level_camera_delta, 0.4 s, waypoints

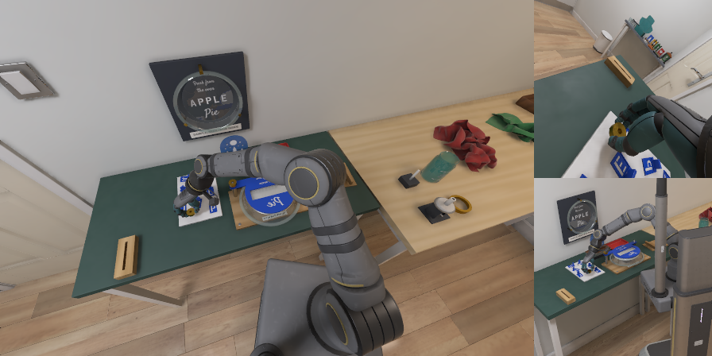R -255 610 312, 0 100 0, -96 0 -28, 20, tips 13 24 104, 20 55 105, 5 57 105. Base. Camera 1460, 0 80 60, 100 0 0

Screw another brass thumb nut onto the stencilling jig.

R544447519500545500485t501511496i499494498m500494498 B500500500
